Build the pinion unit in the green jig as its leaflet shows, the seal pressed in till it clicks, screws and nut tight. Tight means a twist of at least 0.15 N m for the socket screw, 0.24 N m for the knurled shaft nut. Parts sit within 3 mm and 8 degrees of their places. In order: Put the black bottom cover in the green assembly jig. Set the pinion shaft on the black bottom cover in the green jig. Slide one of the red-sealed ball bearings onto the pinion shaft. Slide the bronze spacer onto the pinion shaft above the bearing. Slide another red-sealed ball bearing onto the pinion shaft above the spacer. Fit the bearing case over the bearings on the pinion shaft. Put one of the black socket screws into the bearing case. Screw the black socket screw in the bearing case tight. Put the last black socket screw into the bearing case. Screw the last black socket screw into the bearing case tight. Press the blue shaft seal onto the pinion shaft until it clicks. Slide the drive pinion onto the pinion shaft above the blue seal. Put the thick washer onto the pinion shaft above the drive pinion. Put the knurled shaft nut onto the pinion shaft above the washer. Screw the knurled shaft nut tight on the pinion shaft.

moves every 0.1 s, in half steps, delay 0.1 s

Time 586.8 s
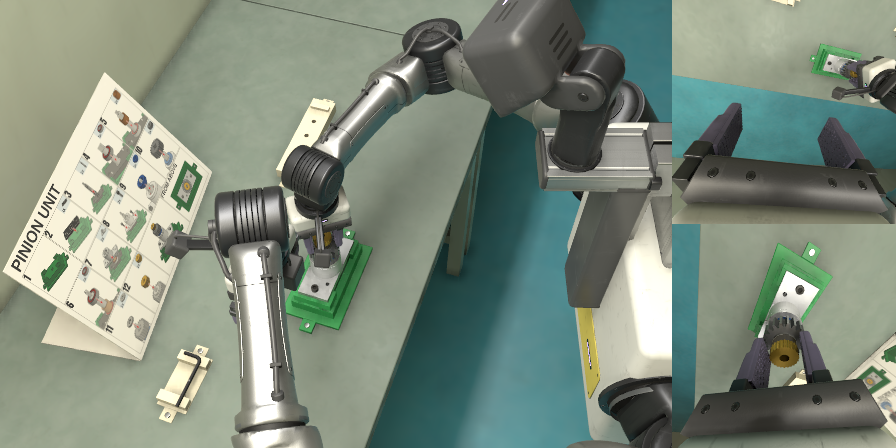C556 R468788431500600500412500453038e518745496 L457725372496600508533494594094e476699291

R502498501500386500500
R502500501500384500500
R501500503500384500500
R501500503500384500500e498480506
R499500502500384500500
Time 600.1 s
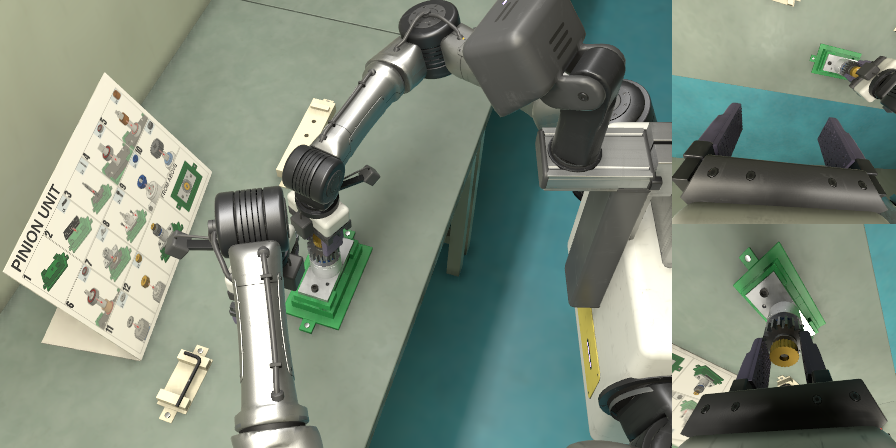C556 R468788432500600500583500445038e517738498 L457725372496600508533494594094e476699291

R500500500500386500500
R497498501500384500500
R498500499500384500500
R498500499500384500500
R498500499500386500500e494486498
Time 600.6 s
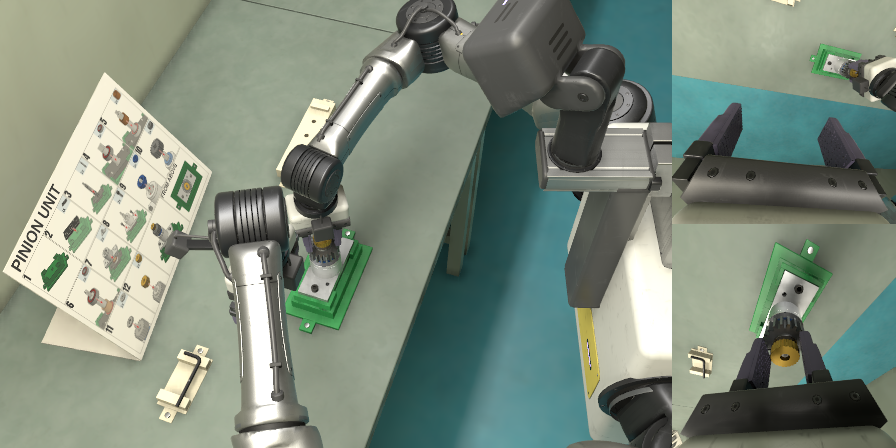C556 R468788432500600500590500543038e516735498 L457725372496600508533494594094e476699291

R498500499500384500500
R498498499500384500500
R501500498500386500500
R501500498500386500500
R499500497500384500500e496488500
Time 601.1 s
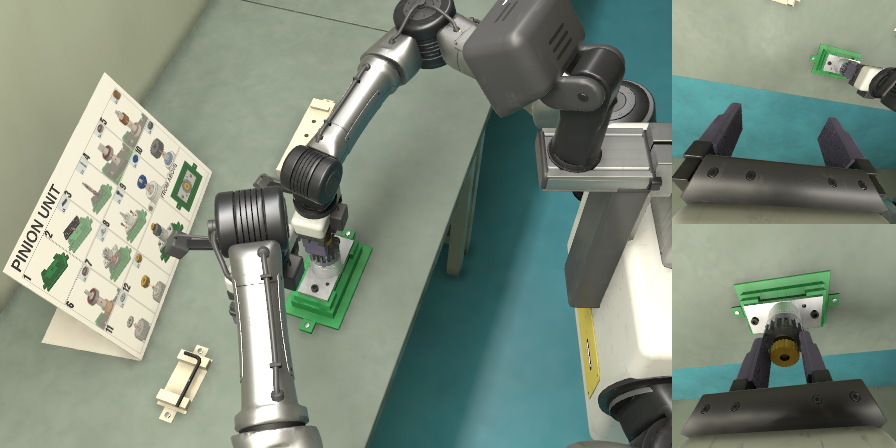C556 R468788432500600500510500600038e515732498 L457725372496600508533494594094e476699291

R499500497500390500462
R500500500500422500500
R500500500500460500500
R500500500500486500500
R500500500500496500500
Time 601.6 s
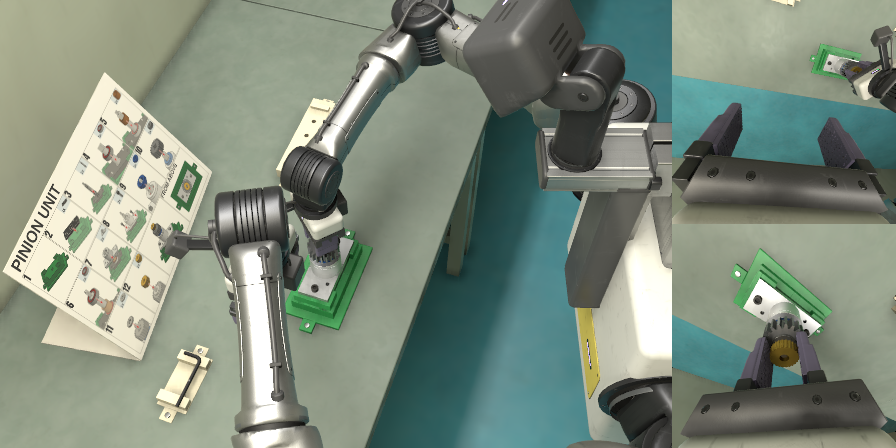C556 R468788432500600500453500588031e514731498 L457725372496600508533494594094e476699291

hold
hold
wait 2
R500500500500546500500
R499500502500592500500e502502501
R499500502500614500500
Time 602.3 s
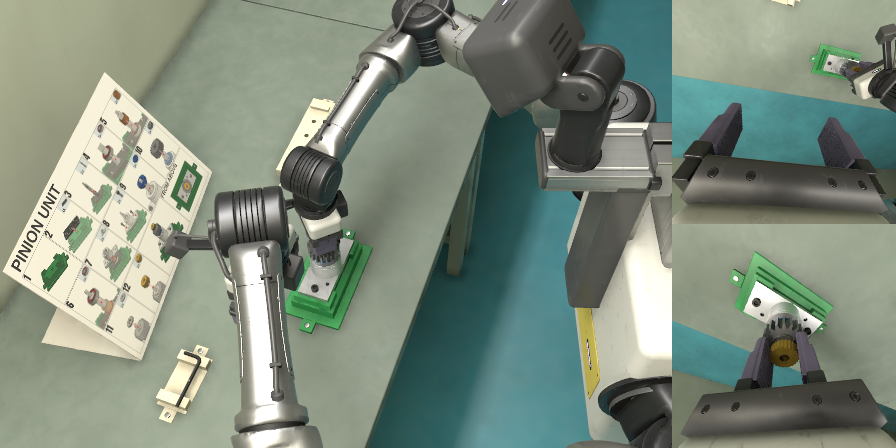C556 R467788432500600500482500598031e514731498 L457725372496600508533494594094e476699291

R502500501500614500500
R502500501500616500500
R502500501500616500500
R500500500500616500500
R500500500500614500500e503506502
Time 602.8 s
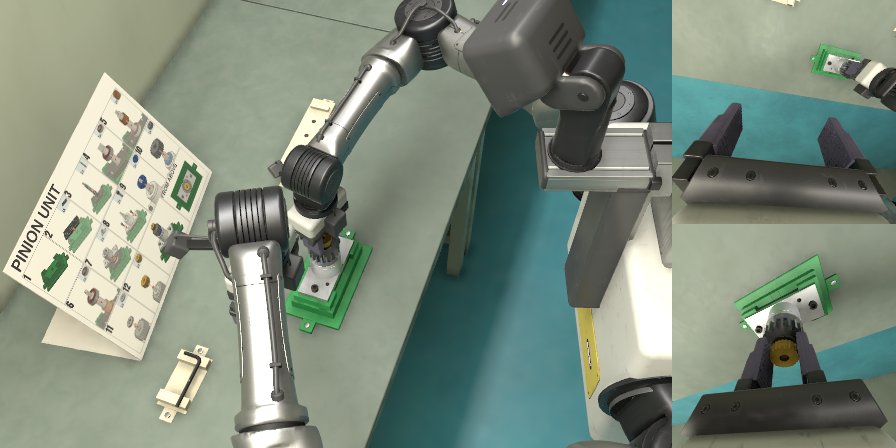C556 R468788432500600500575500566031e515734498 L457725372496600508533494594094e476699291

R500500500500616500500
R503500499500616500500
R501500498500616500500
R501500498500616500500
R501500498500616500500e503508499
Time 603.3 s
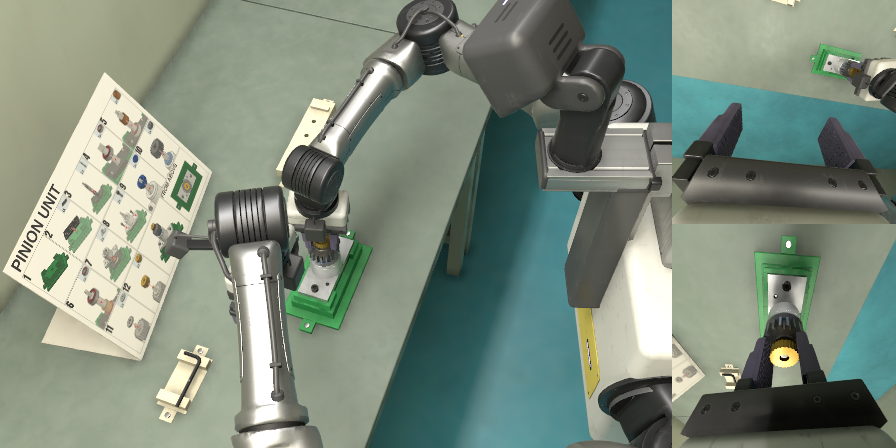C556 R468788432500600501595500469031e516737498 L457725372496600508533494594094e476699291

R501500498499616502500
R501500498499614502500
R501500498499614502500
R499500497500616500500
R499500497498616499500e501510498
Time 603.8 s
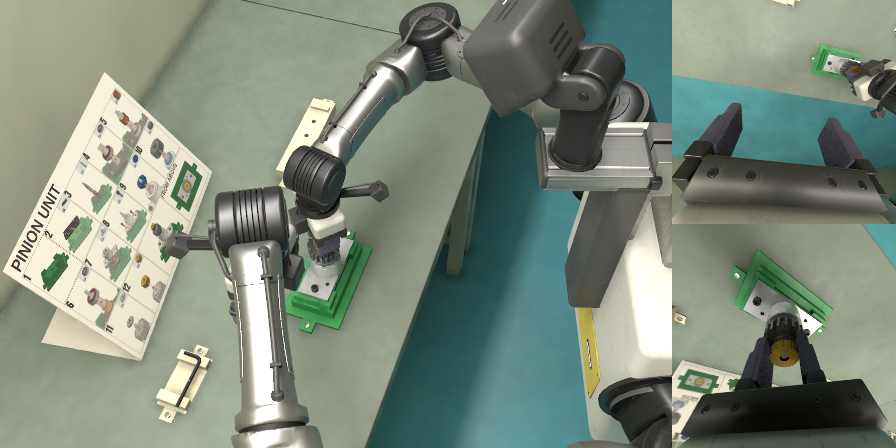C556 R469788432500600501522501403031e517741497 L457725372496600508533494594094e476699291

R498500499500616500500
R498500499499614502500
R498500499500616500500
R498500499500616500500
R498500499500616500500e502512497
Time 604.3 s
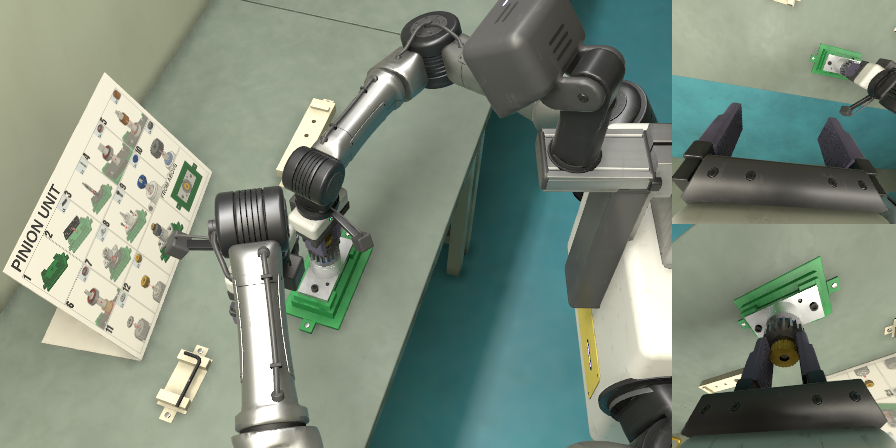C556 R468788432500600500428500431031e518744496 L457725372496600508533494594094e476699291

R498500499500616500500
R498500499500616500500
R498500499500610500510
R498500499500576500507
hold
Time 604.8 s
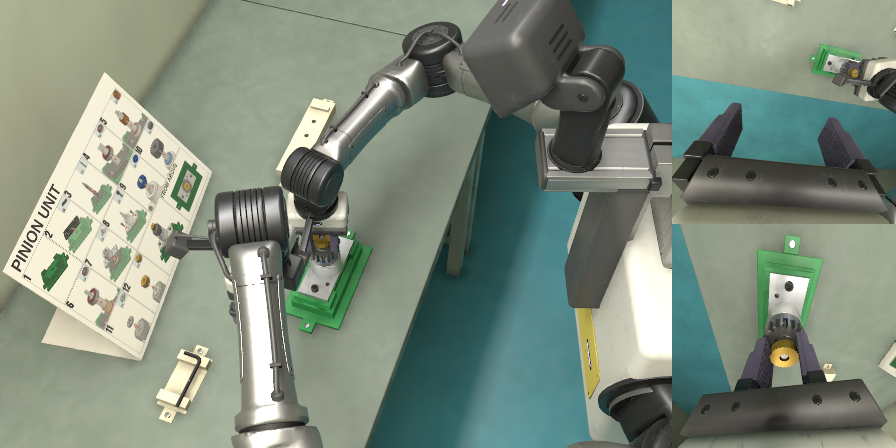C556 R468789431500600500401500517032e518748495 L457725372496600508533494594094e476699291

R500500500500470500500
R502500501500418500500e498482506
R502500501500390500500
R502500501500384500500
R502500501498384499500
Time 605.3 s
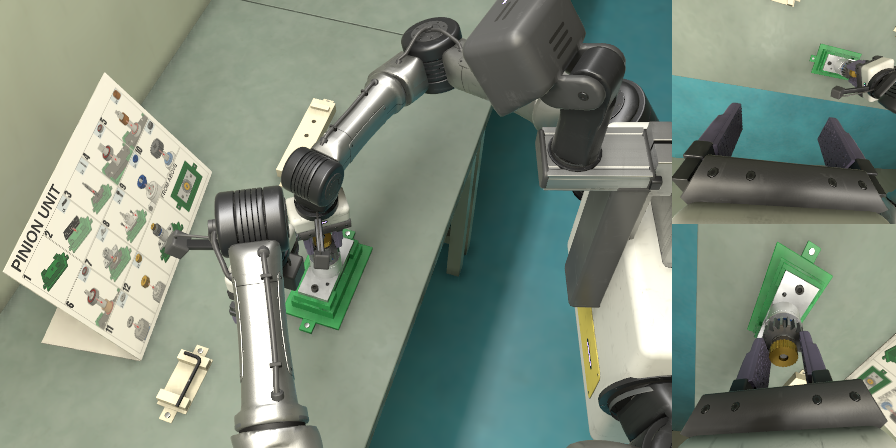C556 R468788431500600501412500453038e518745496 L457725372496600508533494594094e476699291

R502500501498384499500
R501500503500384500500e496478507
R502500501500384500500
R502498501500384500500
R499498502500386500500
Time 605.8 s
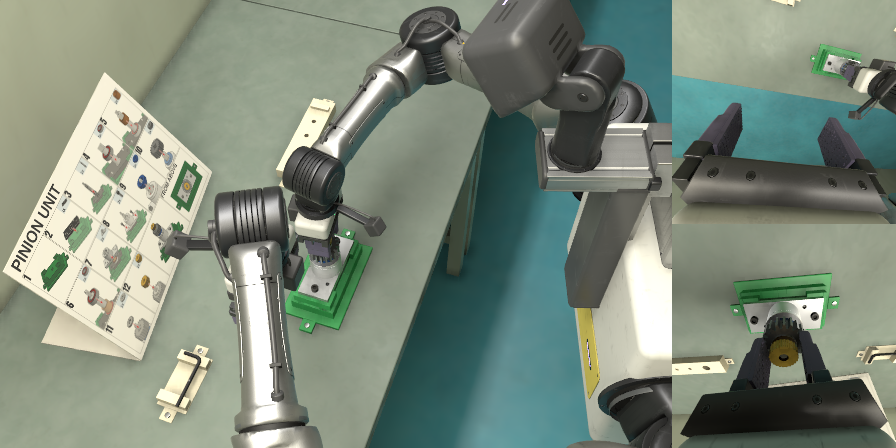C556 R469788432500600500495500400038e517741497 L457725372496600508533494594094e476699291

R499500502500386500500
R499500502500386500500
R499500502500384500500
R499500502500384500500e496482502
R499500502500384500500
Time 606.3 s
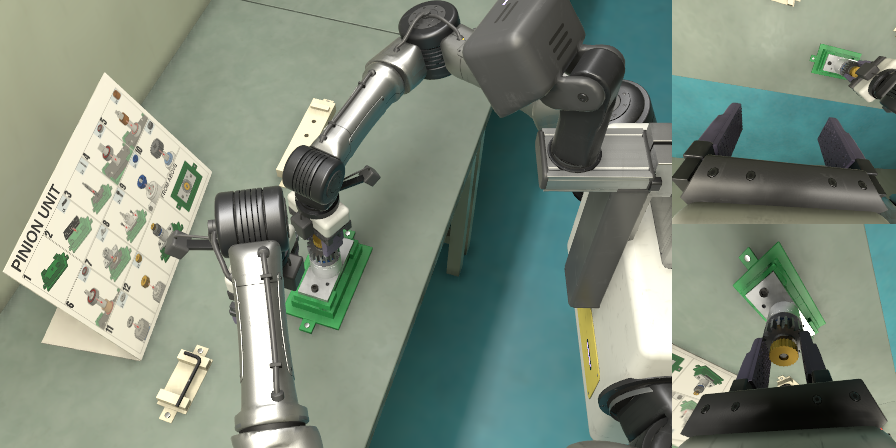C556 R468788432500600500583500444038e517738498 L457725372496600508533494594094e476699291

R497500501500384500500
R498500499500386500500
R498500499500384500500
R498500499500384500500e494484501
R498500499500386500500
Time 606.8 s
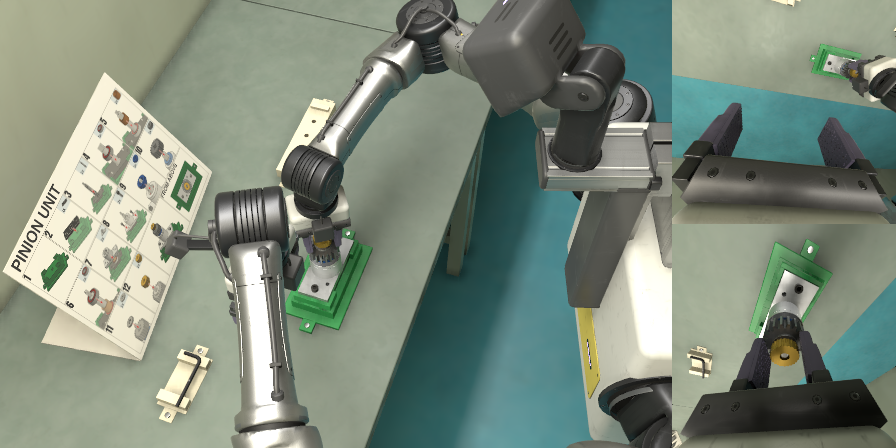C556 R468789432500600500590500543038e516735498 L457725372496600508533494594094e476699291

R498498499500386500500
R498500499500384500500
R500500500500384500500
R501500498500384500500
R499500497500384500500e494484498
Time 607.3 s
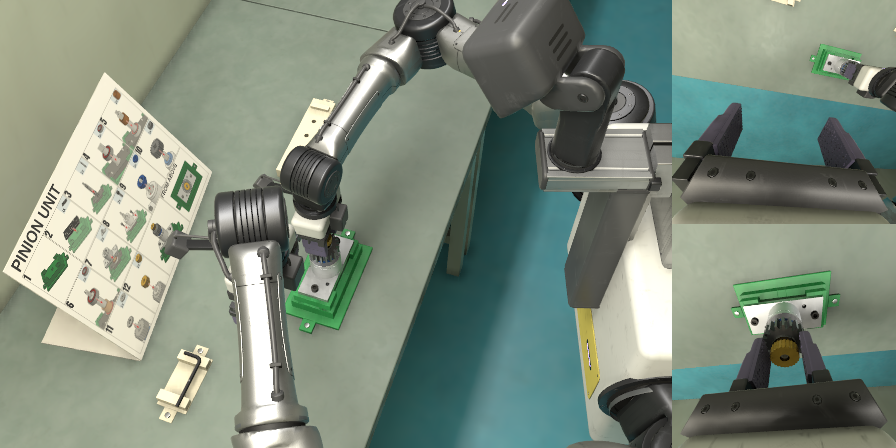C556 R468788432500600500509500600038e515732498 L457725372496600508533494594094e476699291

R499500497500392500462
R500500500500424500500
R502500501500458500500
R500500500500484500500
hold
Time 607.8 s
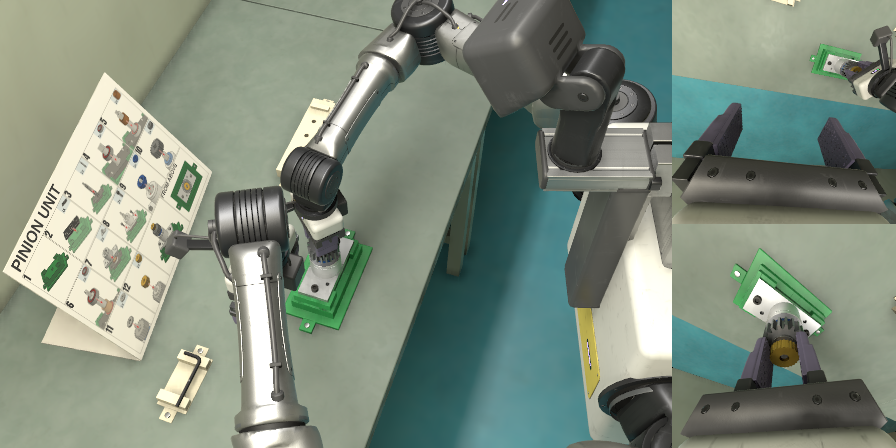C556 R468789432500600500453500588031e514730498 L457725372496600508533494594094e476699291

hold
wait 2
R500500500500548500500
R500500500500596500500
R501500503500618500500
R501500503500620500500e505506503
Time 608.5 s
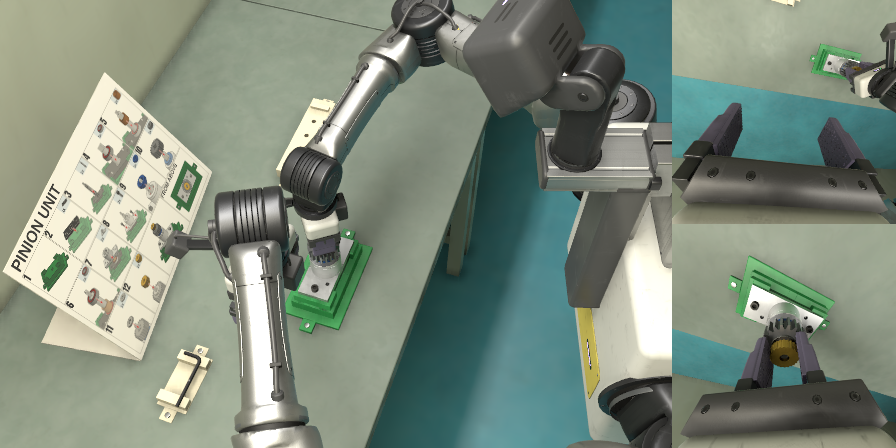C556 R467789432500600500494500600031e514732498 L457725372496600508533494594094e476699291

R502500501500620500500
R500500500500620500500
R500500500500620500500
R502500501500620500500
R503500499500620500500e503508499
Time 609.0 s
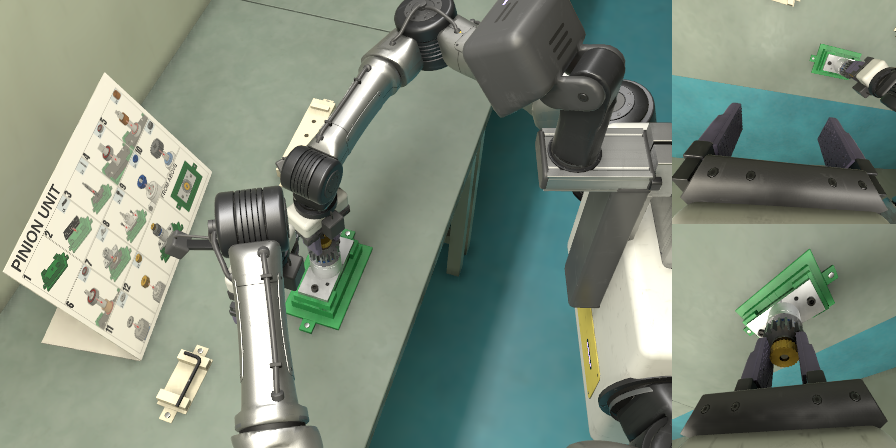C556 R468789432500600500585500553031e516735498 L457725372496600508533494594094e476699291

R501500498500620500500
R501500498500622500500
R501500498500620500500
R501500498499620502500
R501500498499620502500e504510500
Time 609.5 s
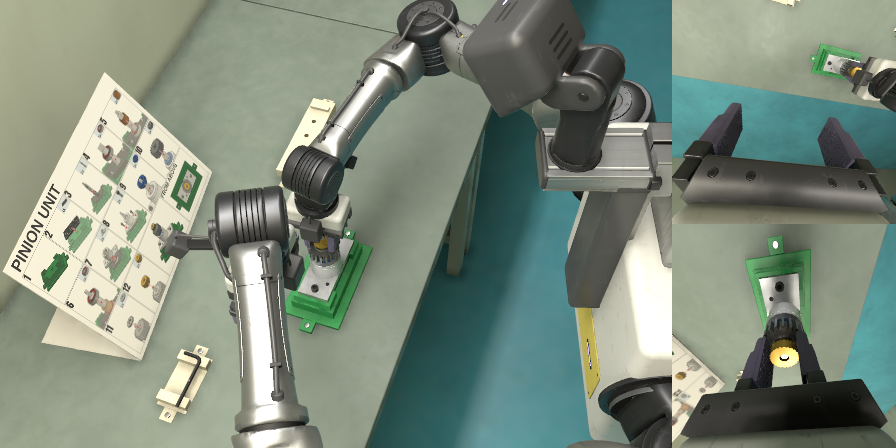C556 R468789432500600500587500451031e517738498 L457725372496600508533494594094e476699291

R501500498500622500500
R499500497500620500500
R499500497500620500500
R499500497500620500500e500512496
R498500499500620500500
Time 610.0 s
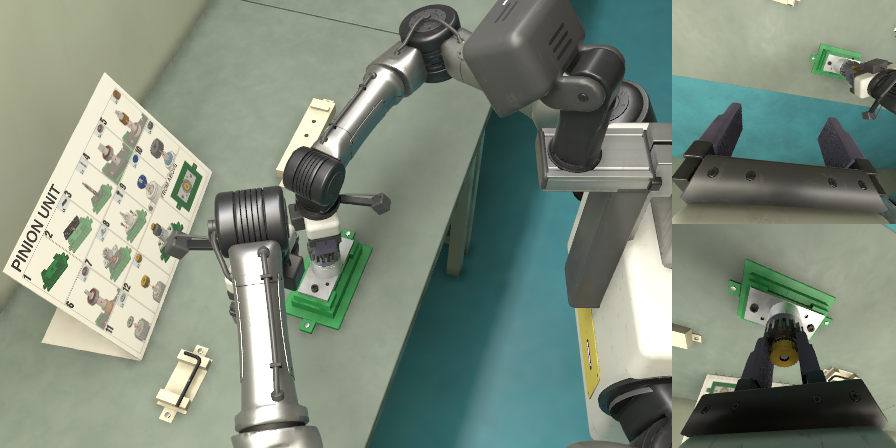C556 R468789432500600500498500400031e517742497 L457725372496600508533494594094e476699291

R498500499500622500500
R498500499500622500500
R498500499500622500492e502512497
R499500497500622500500
R498500499500618500500
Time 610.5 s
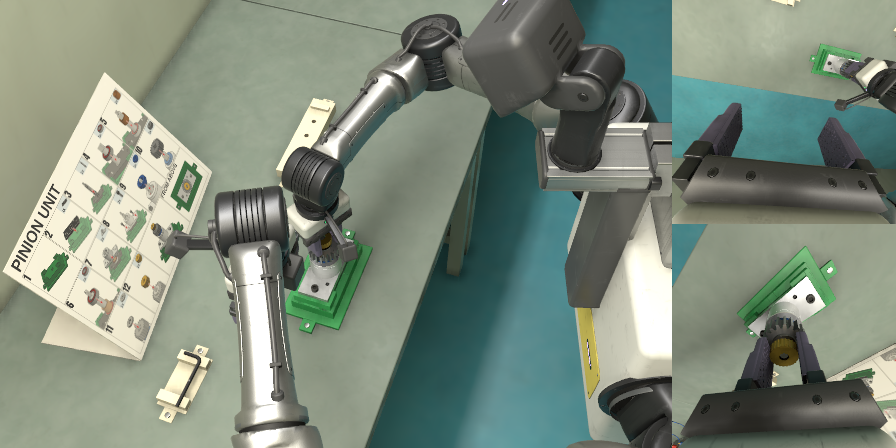C556 R468789432500600500412500453032e518745496 L457725372496600508533494594094e476699291

R498500499500598500492
R497500501502570501500
hold
R500500500500504500500
R500500500500492500500
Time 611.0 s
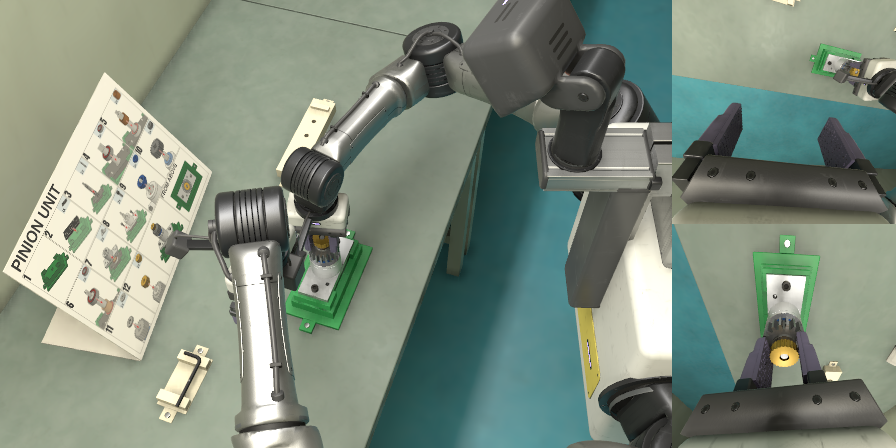C556 R468789431500600500401500513032e518748495 L457725372496600508533494594094e476699291

hold
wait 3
R500500500500500500510
R500500500500500500507
hold
hold
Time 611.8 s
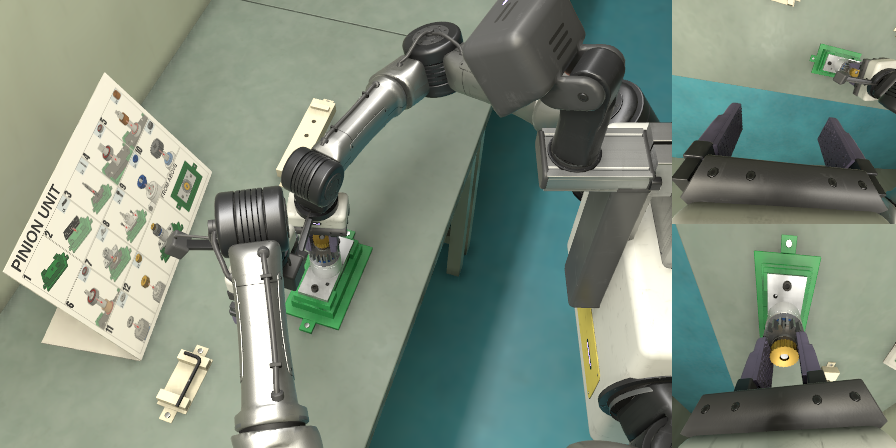C556 R468789431500600500400500510032e518748495 L457725372496600508533494594094e476699291

hold
hold
hold
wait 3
R500492500500500500532
R500482500
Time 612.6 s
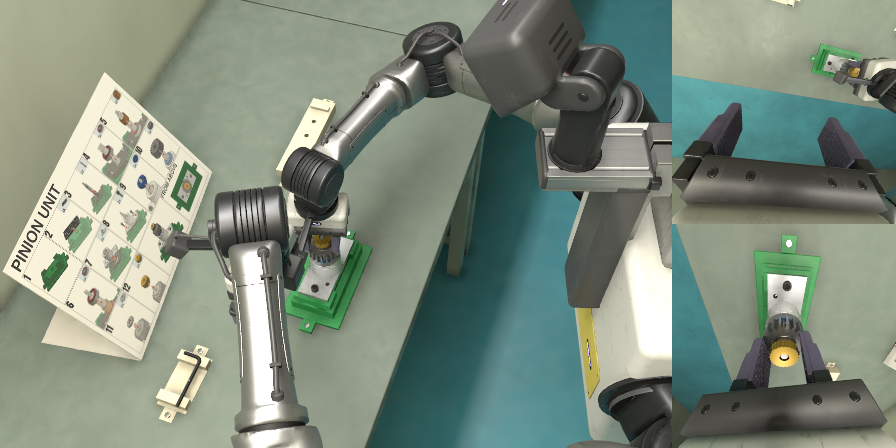C556 R468788431500600500400500510038e518748495 L457725372496600508533494594094e476699291

R503466499500496500500
R507454500500490500500
R517448499500476500500
R529448499500464500500e502468515
R536454499500456500500
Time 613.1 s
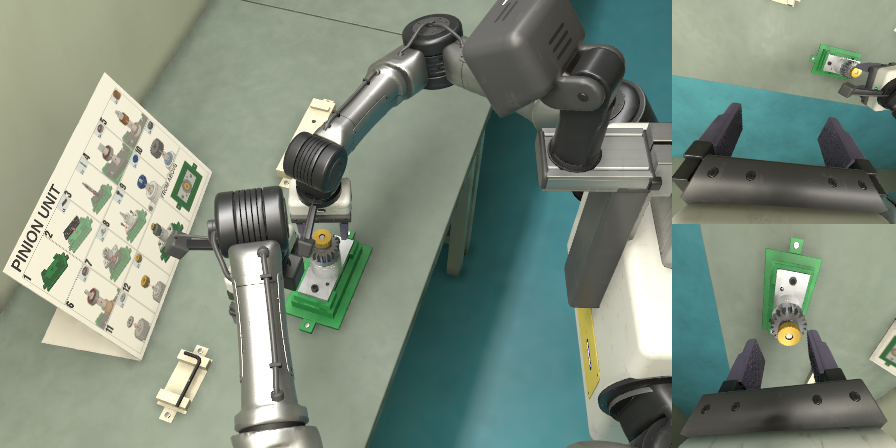C556 R471777431500600500400500494063e518742497 L457725372496600508533494594094e476699291

R536460499500454500500
R530470498498462499500
R520480498499476497500
R508490498501488498500
R503496499
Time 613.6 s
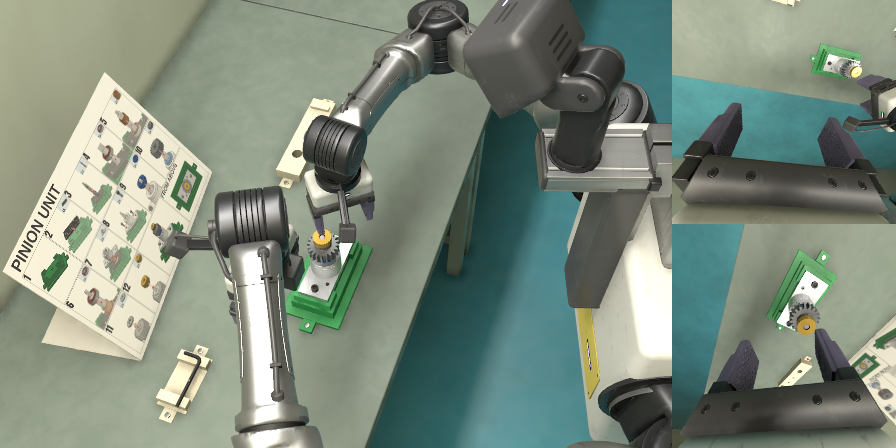C556 R478770431500600500406500467070e519738500 L457725372496600508533494594094e476699291

R500500500500500500500
hold
hold
hold
hold
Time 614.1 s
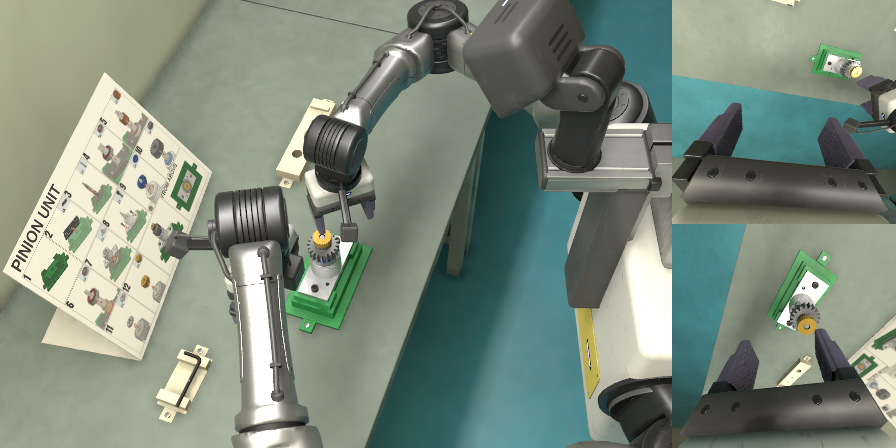C556 R478770431500600500406500467070e519738500 L457725372496600508533494594094e476699291

hold
hold
hold
hold
hold
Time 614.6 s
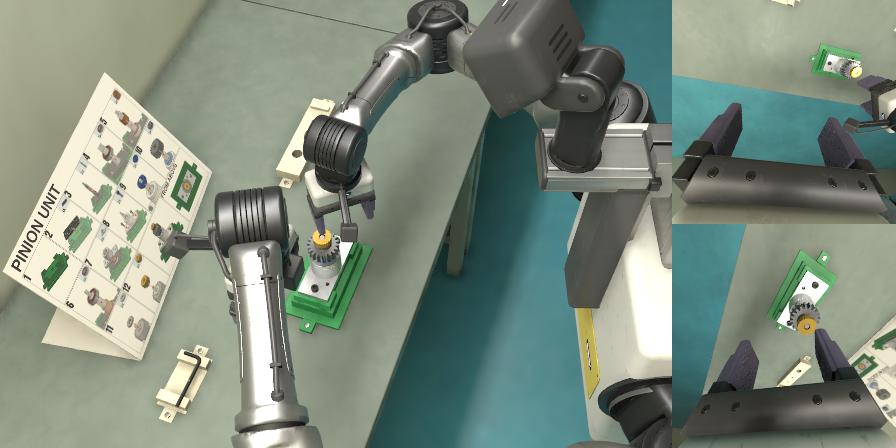C556 R478770431500600500406500467070e519738500 L457725372496600508533494594094e476700291

done
